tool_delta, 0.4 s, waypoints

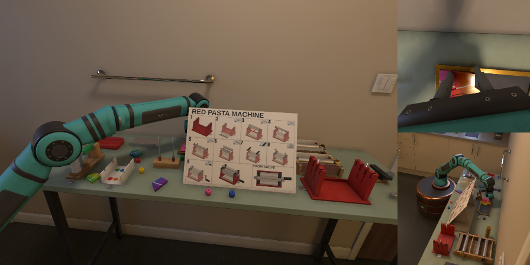R -8 471 954, -4 97 25, 99 0 17, 49. Base. Camera 1343, 1 41 91, 100 -3 0

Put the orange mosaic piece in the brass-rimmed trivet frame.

R500499502500500500496 B500500500
